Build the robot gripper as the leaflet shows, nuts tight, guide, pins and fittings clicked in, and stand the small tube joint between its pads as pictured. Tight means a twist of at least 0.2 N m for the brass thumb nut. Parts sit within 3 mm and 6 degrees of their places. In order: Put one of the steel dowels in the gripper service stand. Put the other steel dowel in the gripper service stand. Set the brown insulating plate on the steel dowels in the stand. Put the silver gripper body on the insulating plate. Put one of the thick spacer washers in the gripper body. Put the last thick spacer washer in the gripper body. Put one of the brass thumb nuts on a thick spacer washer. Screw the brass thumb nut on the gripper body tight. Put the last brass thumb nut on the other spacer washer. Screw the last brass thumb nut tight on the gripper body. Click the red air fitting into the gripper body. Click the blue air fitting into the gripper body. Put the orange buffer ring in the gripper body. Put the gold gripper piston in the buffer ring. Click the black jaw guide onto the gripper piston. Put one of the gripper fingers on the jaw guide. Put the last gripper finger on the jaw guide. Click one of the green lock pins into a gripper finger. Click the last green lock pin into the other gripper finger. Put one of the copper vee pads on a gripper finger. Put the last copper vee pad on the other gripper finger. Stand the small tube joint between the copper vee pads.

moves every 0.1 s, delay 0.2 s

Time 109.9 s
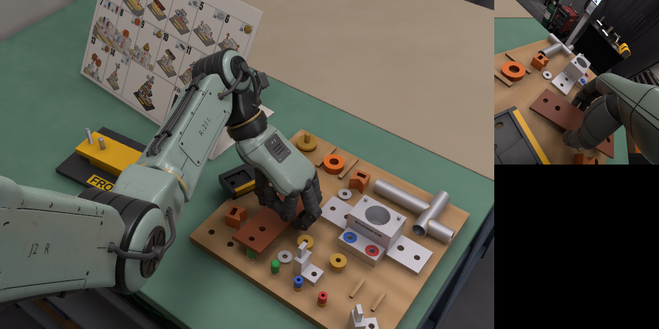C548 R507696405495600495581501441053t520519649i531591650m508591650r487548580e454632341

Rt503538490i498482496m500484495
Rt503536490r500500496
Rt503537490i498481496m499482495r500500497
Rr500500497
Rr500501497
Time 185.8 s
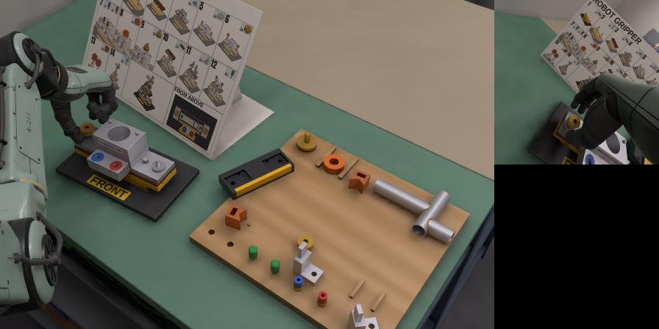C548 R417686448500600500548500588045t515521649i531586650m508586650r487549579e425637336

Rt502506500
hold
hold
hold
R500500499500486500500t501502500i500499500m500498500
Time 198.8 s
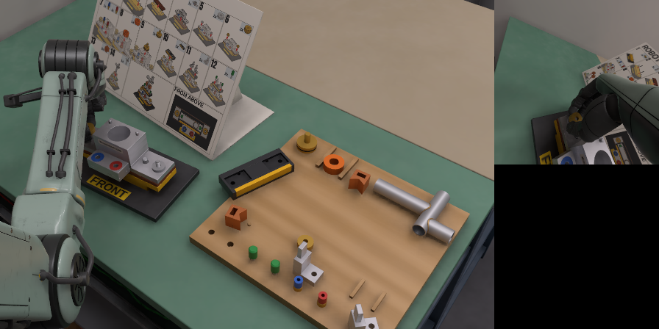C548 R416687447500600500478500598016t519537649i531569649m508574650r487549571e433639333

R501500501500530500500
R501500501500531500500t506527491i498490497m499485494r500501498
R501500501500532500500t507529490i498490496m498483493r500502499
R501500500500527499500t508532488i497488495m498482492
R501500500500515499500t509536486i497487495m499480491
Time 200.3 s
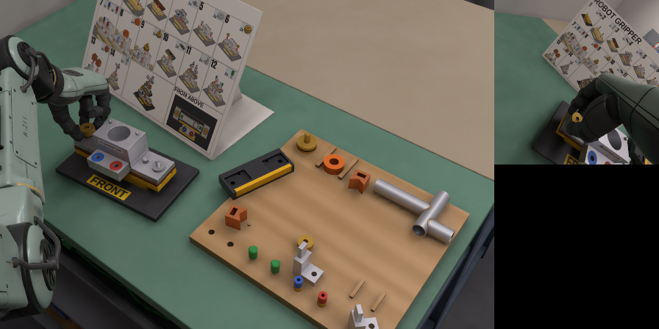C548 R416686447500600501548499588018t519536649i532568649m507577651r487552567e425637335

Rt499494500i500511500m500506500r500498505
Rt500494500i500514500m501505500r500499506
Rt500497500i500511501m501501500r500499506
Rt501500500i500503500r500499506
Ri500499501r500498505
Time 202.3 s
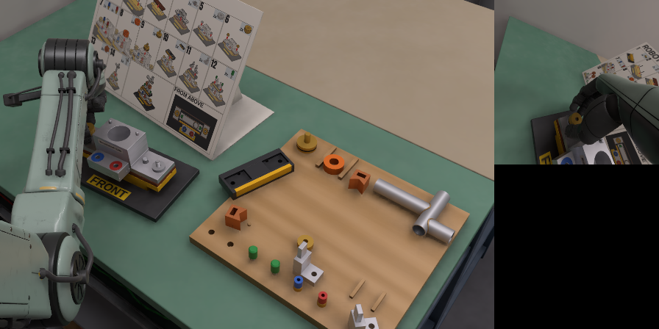C548 R416687447500600500477500597029t520531649i531579650m508579650r487548580e433639333

Ri500494500m500499500
Ri500494500
Rt500501499i500494500
Rt500512497i499496498m499493497r500500499
Rt502523493i498492496m499488495r500500497
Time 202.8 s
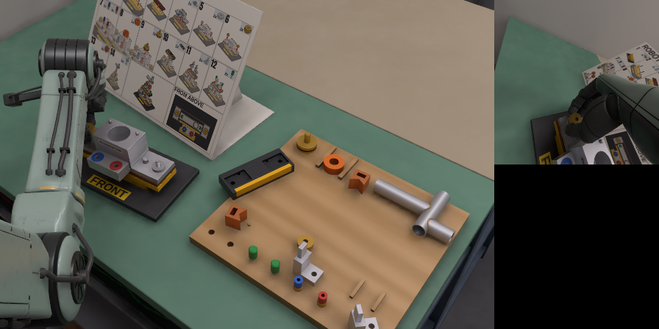C548 R416686447500600500477500597021t520533649i531570651m509575651r487548580e433638333

Rt502529491i497488495m499485494r500500496
Rr500500496
Rr500500496
Rt502528490i497488495m499485493r500500497
Rt502526491i497489495m499486494r500500497
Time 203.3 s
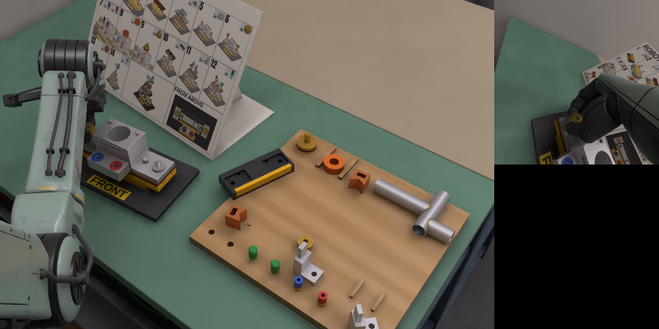C548 R416687447500600500477500597016t520536649i531568650m508574650r487548575e433639333

Rt502530489i497487495m499484493r500501497
Rt503533487i497486494m499483492r500501497
R501499500500503500500t503536485i497484493m500481491r500501497
R501499501500514500500m500481491r500501498
R501499501500525500500t502534486r500501498
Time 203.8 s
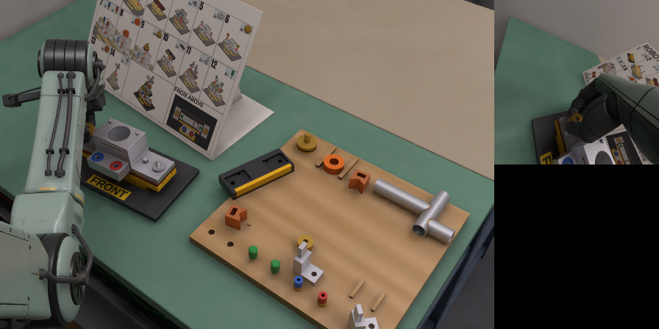C548 R416687447500600500477500597015t520537648i531568650m507574650r487549570e433639333

R501499500500530500500t501532488i497487495m498482492r500502499
R502499500500531500500t502528490i497490496m498483493r500502499
R503499500500531499500t506531488i497489495m499479491
R503499500500531499500t509534486i497488494m499477489
R504499499500521499500i498488495
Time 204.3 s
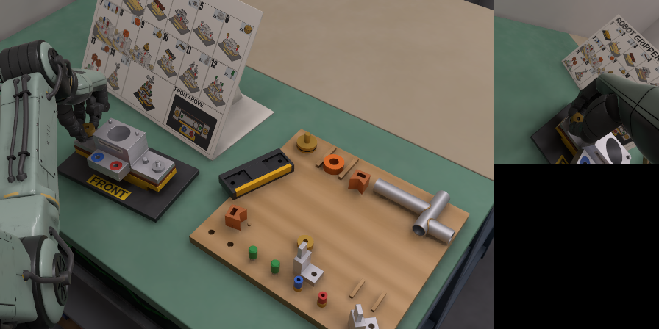C548 R415687447499600500525500597014t515538648i530566649m508576651r487552568e428639332

Rt511534486
Rt512535486m498476488
hold
Rt510528490i498491496m498480491
R503499499t504511497i499497498m499492497
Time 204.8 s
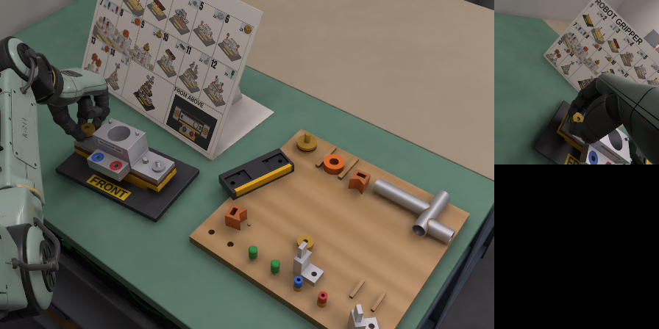C548 R416687447500600501547499588013t514538648i531565649m509577651r487552567e425637334

Rt499500500i499500500m499500500
Ri499501500m501501500
Rt500500499m500501500
Rt501500500i500501500m500501500
Rt501498500i500502500m500502500
Rt503495500i500509500m500505499r500499503
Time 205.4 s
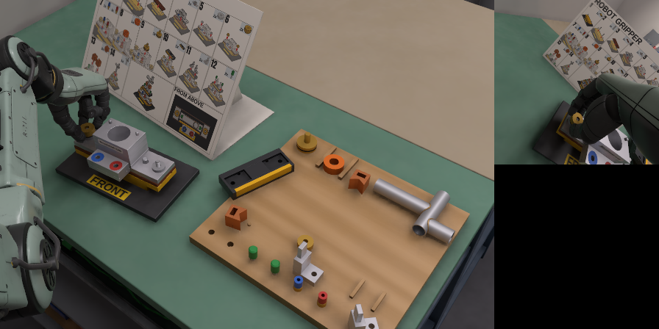C548 R416686447500600501547499588018t513535648i531567649m508579651r487552567e425637335

Rt505493500i501515500m500505499r500499506
Rt504496500i500515500m500502499r500499506
Rt503500501i499507501r500499506
Ri499500501m500499500r500498505
R500500500500499500500m500499500r500498505
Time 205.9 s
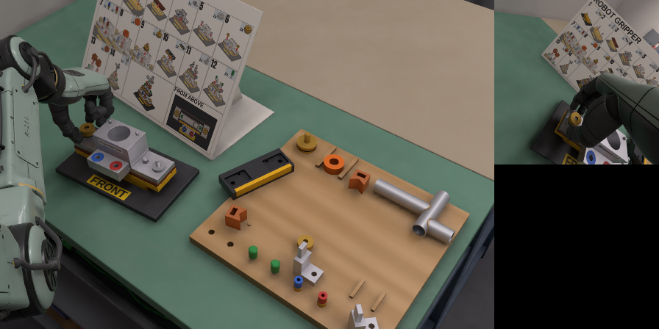C548 R417686447500600500548499588035t518529648i531583649m508583650r487551574e425637335

R500500500500488500500
R500500499500476500500
R500500499500470501500
R500500500500470501500
R501499500500476500500
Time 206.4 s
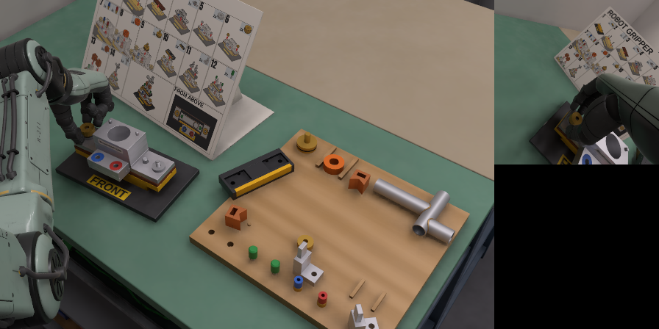C548 R416687447501600500525500597032t519530649i531582650m508582650r487548579e427638333

R501499500500488500500
hold
hold
R500500500500500501500t501504500i500496500m500496500
Rt501506500i500495500m500494500
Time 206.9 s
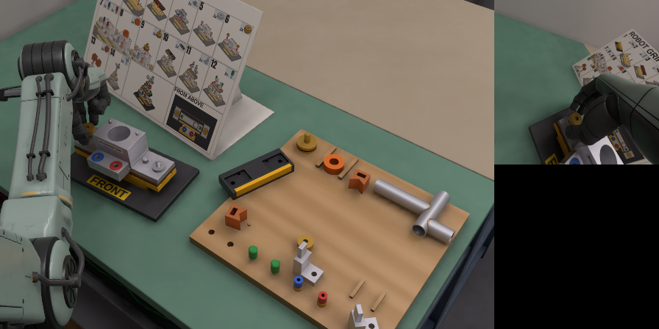C548 R416686447501600500498500600032t519531649i531582650m508582650r487548579e431639332

Rt500506500i500494500m500494500
Rt500505500i500494500m500494500
Rt500500499i500494500m500494500
Ri500494500m500499499
Ri500494500
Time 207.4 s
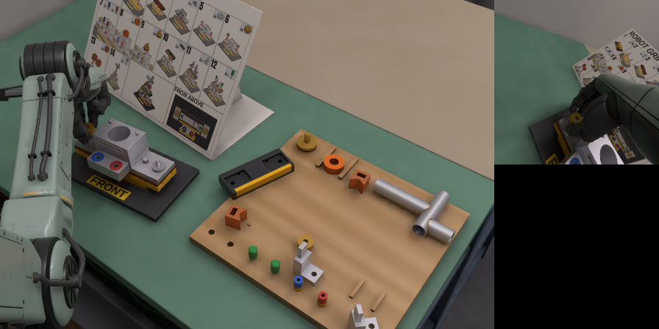C548 R416686447500600500498500600021t520535650i531574650m508576651r487548579e431639332

Rt500506499i500497499m500495498
Rt502519495i498493497m499489496r500500498
Rt503528491i497489495m499485494r500500496
Ri498488495
Rt502525492r500500496
Rr500500497
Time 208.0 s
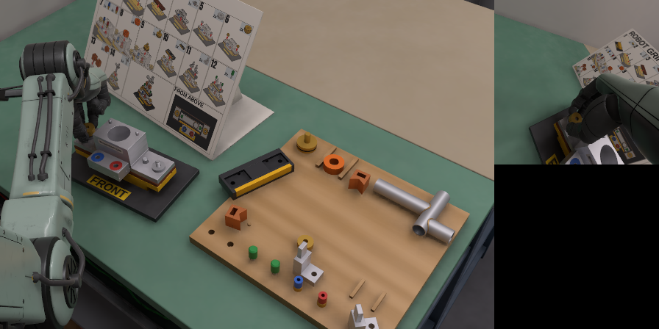C548 R416687447500600500498500600017t520536648i530570650m508574650r487549577e431639332

Rr500500497
Rr500501497
R500499500500505500500
R500499500500517500500r500501497
R500500500500527500500
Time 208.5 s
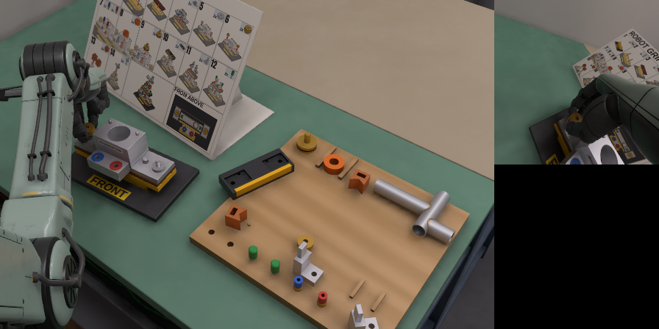C548 R416687447500600500498500600016t520536648i531569649m508574650r487549572e431639332

R501500500500530500500i497490496r500501498
R501499499500530499500
R502499499500520499500t506528490m499482493r500502498
Rt508531488i498490496m498479491
Rt510534486i498489495m498477489
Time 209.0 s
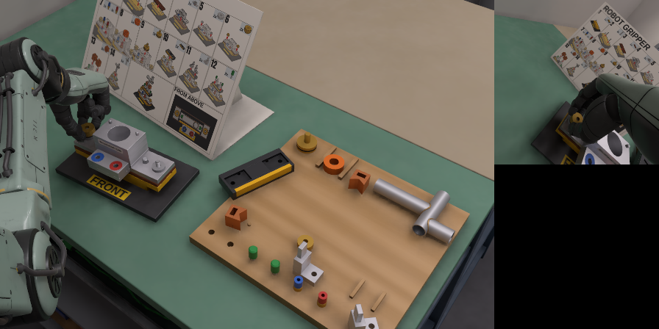C548 R416687447500600500542500591015t516537648i530567649m509576651r487550569e426638334

Rt511534486
Rt509528490i498491496m498481492
Rt503511498i499497499m498492498
Rt499500500i500501500m499500500
Rt500499500m501501500
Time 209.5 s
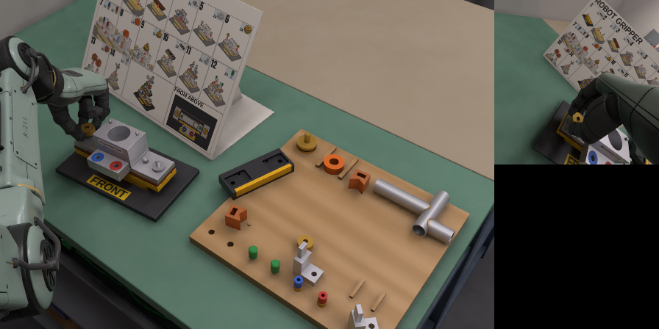C548 R416687447500600501547499588014t515538648i531566648m509577651r487552567e425637334

Ri499501500
Rt500500499m500501500
Rt500498500i499502500m500502500
Rt501494500i500509500m500506499r500499503
Rt504493500i500515500m500505499r500498506
Rt504496500i500515500m500503499r500499506
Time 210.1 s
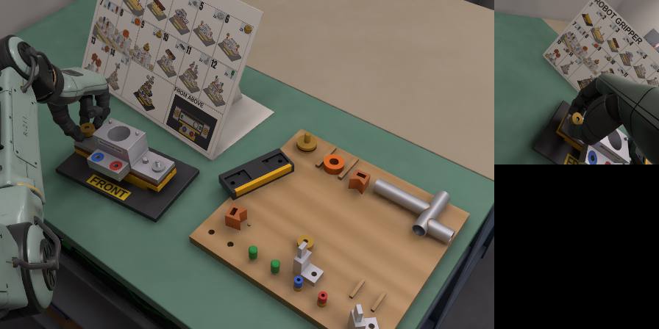C548 R416686447500600500548500588021t514534648i530569649m509579651r487552567e425637335

Rt503499501i500506501m499500500r500499507
Ri500500501r500499506
Rm500499500r500498505
Rt501501500
hold
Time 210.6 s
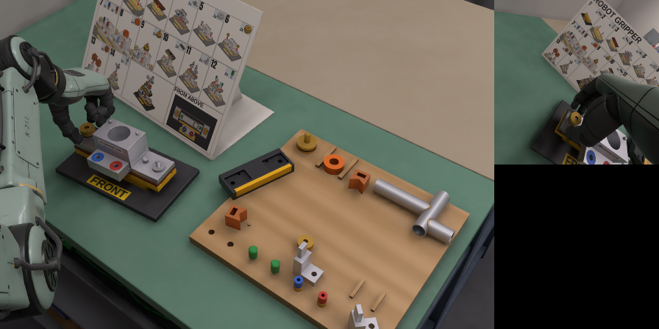C548 R417686447500600500548500588036t518529649i531584650m508583650r487550577e425637335

Rr500500501
hold
R500499500t500499500i500501500m500501500
R500490500t500497500i500503500m500503500
R501479499
R506469496500501500500
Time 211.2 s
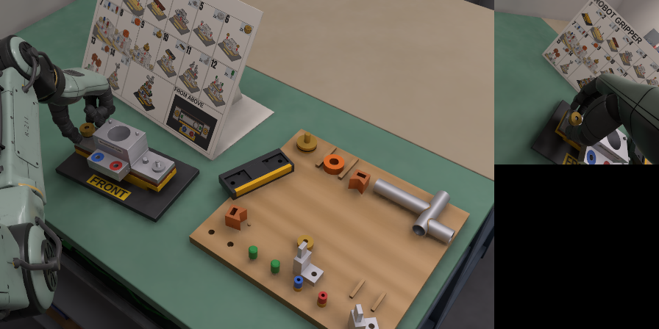C548 R417686447500600500548500588035t519529649i530583650m508583650r487548580e425637335

R514465492500502500500
R523468487500503500500
R531476483499504500500
R539487479499505500500
R544496476499506500500
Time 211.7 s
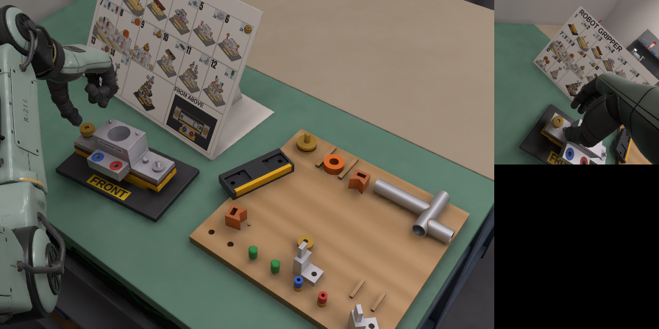C548 R422671444500600501550499587040t519527649i530586650m508586650r487548580e427638333

R546502474499506500500
R547505474499506500500
R546508474499506500500
R545510474500506499500
R545511474500506499500
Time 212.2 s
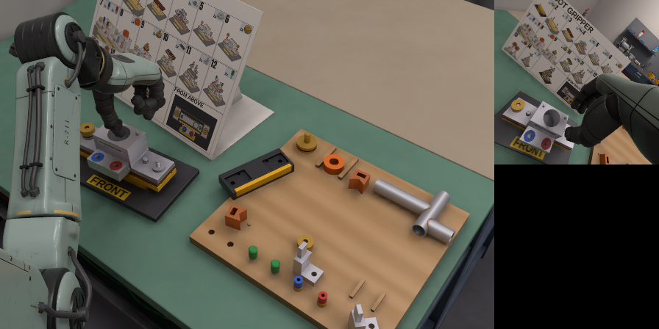C548 R445668430499600500559500581040t519527649i530586650m508586650r487548580e434643323

R545511474499506499500
R545510475499506499500
R545510475500506500500
R545511475500506500500
R544511475500506499500
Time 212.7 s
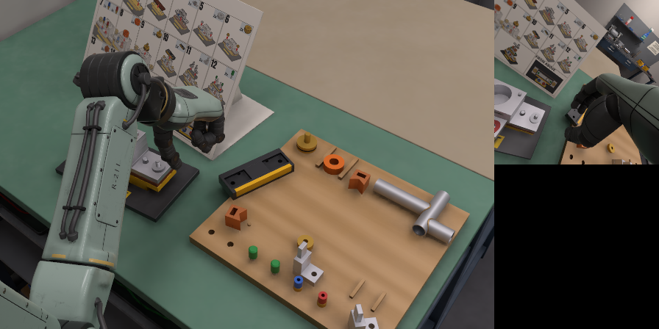C548 R470674416500600500567500574040t519527649i530586650m508586650r487548580e440647311

R544510475500506499500
R544510475500506499500
R545511475500506499500
R545512475500505499500
R542515476499505499500
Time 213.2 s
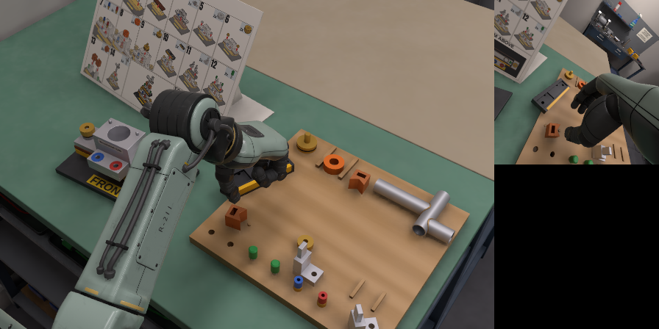C548 R495680402499600501575500566040t519527649i530586650m508586650r487548580e442648303

R537519478499505499500
R525522486500504499500
R511522493
R503514498
hold
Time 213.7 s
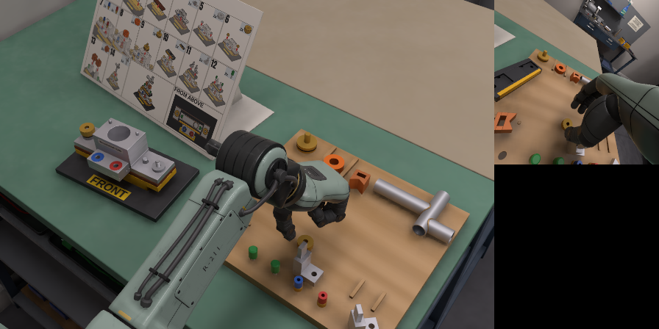C548 R515689390499600500581500559040t519527649i530586650m508586650r487548580e445648300

hold
hold
R497506501
R495512502
R496513501
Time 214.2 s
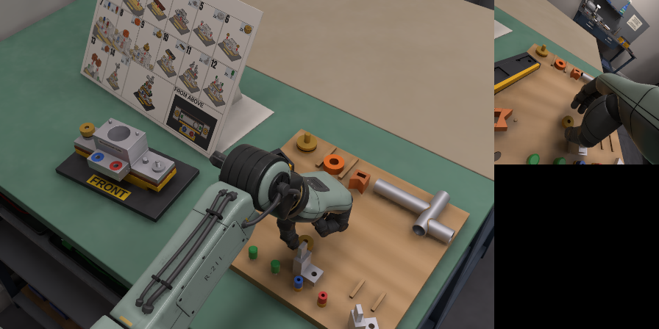C548 R516692389500600500581500559040t519527649i530586650m508586650r487548580e444649299

R499511501
R500507500
hold
hold
Rt500503500i500498500m500497500
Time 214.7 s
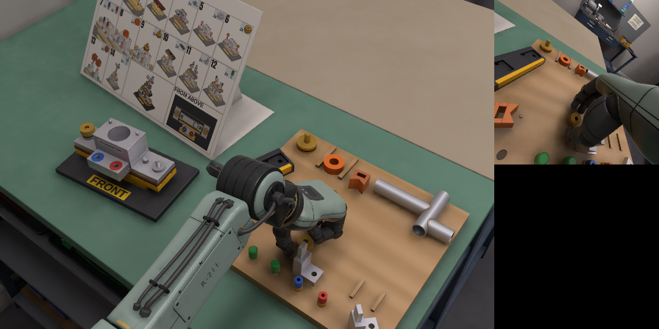C548 R515698390500600500581500559040t519527649i530586650m508586650r487548580e443649298

Rt500506500i500495500m500494500
Rt500506500i500495500
Rt500505500i500495500m500494500
Rt500504500i500495500m500494500
Rt500504500i500495500m500494500
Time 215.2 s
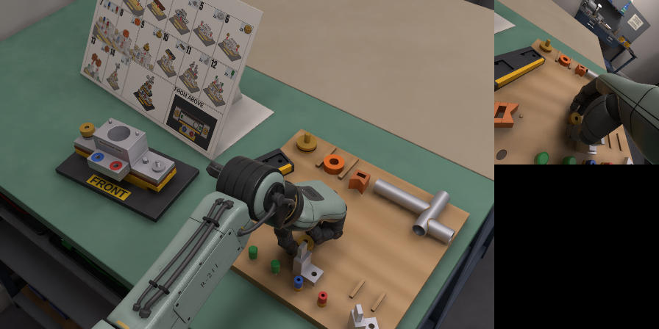C548 R515698390500600500581500559029t519532649i530581650m508580650r487548580e443649298

Rt500504500i500495500m500494499
Rt500499500i500495500m500499499
Ri500495500
Ri500494500
Ri500494500
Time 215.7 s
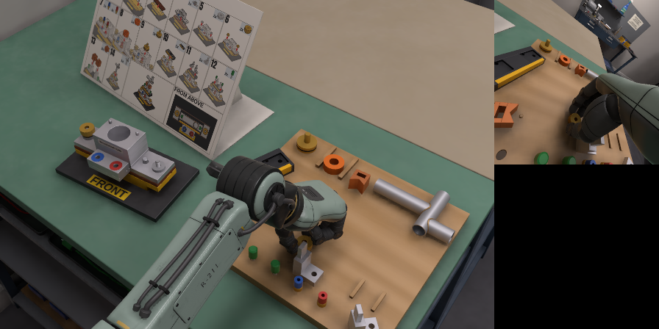C548 R515698390500600500581500559022t519534649i531573650m509576650r487548580e443649298

Rt500503499i500499499
Rt501510498i499498499m499497499r500500498
Rt501514497i499496498m499495498r500500496
Rt501513497i499494498m500494498
Rt501513496i499493497m500493497r500500496
